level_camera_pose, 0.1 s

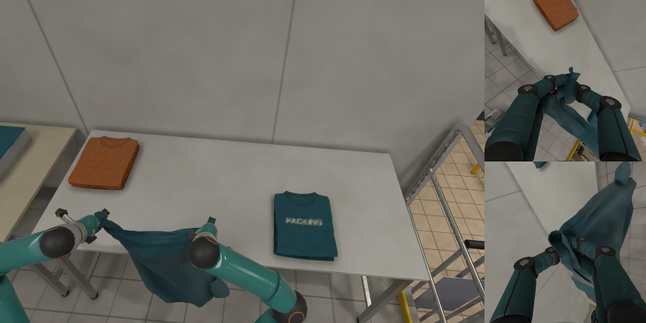R -77 857 481, -6 75 66, -38 59 -71, 0, tips 0 -4 142, 12 5 143, -12 6 144. L -403 855 506, -1 73 68, 68 -50 54, 0, tips 0 13 145, 12 -4 146, -12 -3 147. Base. Camera 1332, 3 74 67, 100 -4 0
R481714370494575566462559429000t500500500i500500500m500500500 L399714376499573568568450554000t500500500i500500500m500500500 B500500500

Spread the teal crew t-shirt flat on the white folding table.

R481715370494576565463559428000t500520487i500485492m500483491 L399715376500574567555444562000t500471483i500522487m500525485
